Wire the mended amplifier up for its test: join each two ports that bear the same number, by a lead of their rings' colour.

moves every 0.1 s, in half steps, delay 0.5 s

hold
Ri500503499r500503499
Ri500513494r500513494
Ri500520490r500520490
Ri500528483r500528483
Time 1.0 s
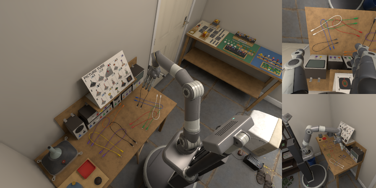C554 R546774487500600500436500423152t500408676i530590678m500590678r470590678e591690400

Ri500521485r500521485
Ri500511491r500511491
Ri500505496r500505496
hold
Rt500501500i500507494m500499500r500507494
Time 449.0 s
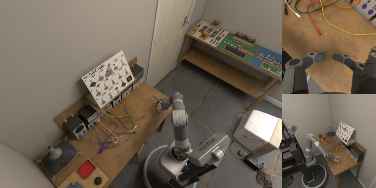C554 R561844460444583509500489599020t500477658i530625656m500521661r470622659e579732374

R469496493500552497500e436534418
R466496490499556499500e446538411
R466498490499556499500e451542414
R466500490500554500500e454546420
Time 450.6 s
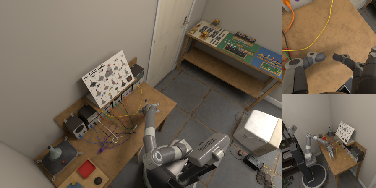C554 R538842454501585553598489515020t500477658i530625656m500521661r470622659e536767320

R472508485503560497500
R472510485503560497500
R477514486503558497500
R482518489502552496500
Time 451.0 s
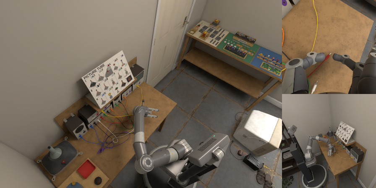C554 R532842450526583549595488470020t500477658i530625656m500521661r470622659e524788318

R492520494500536497500
R500520497500520500500
R501514499499508501500
hold
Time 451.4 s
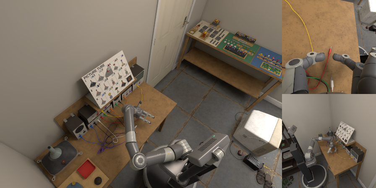C554 R526844446548580535571488431020t500477658i530625656m500521661r470622659e516802327

R501500501
hold
hold
R504504502
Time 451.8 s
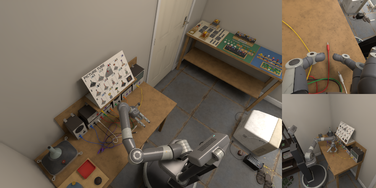C554 R524848444558578521548488413020t500477658i530625656m500521661r470622659e512807336

R508510503
R515518505
R524528508500498500500
R528538510
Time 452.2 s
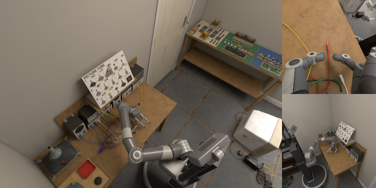C554 R524849444558579520547488413020t500477658i530625656m500521661r470622659e512807336

R528542510
R521542508
R511538503500498500500
R504528502
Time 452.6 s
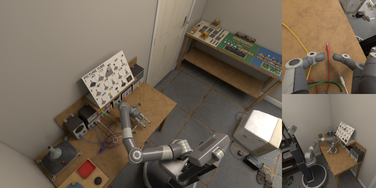C554 R526851445558579520547488413020t500477658i530625656m500521661r470622659e512809336

R503518500
hold
R501506499
hold
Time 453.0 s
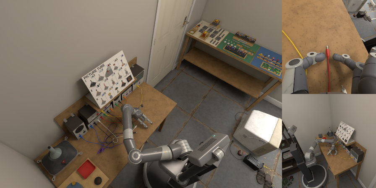C554 R532860447558579521548488413020t500477658i530625656m500521661r470622659e511815336

hold
Rt500504501m500494500r500502498
hold
Rm500494500
